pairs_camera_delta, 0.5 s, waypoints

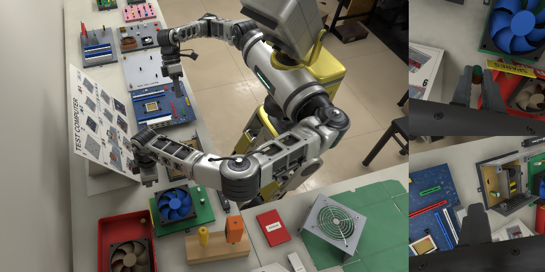R -99 -159 1159, 15 90 40, 25 36 -90, 0. L -181 145 978, -10 62 78, 29 76 -58, 14. Base. Camera 996, -1 -60 -80

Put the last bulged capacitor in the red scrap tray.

R: position x=+0 y=+0 z=+0 | L: position x=-55 y=+108 z=-53 rotation rx=-1.0 ry=-2.6 rz=+2.0 grip=-14 | base forward=+0 left=+0 turn_left=+0.0
